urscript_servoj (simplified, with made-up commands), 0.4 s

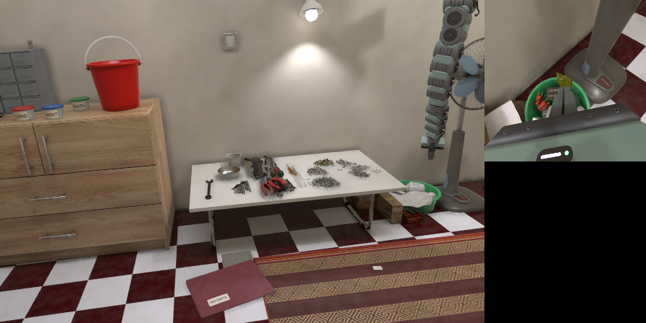R joints 47 -2 -5 10 12 -1 148, 399 -136 306, 46 -27 -85, -51 -86 0, 2. Torso joints 180. Base. Camera -1483 1060 1065, 94 -6 -34, -9 -99 -6
servoj([0.8264, -0.0283, -0.0846, 0.1722, 0.2082, -0.0248, 2.5872])
rq_move(251)
set_torso([0.180])
set_base([0.000, 0.000, 0.0000])

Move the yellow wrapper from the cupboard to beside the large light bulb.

servoj([0.8479, -0.0331, -0.0891, 0.1793, 0.2154, -0.0311, 2.5550])
rq_move(254)
set_torso([0.136])
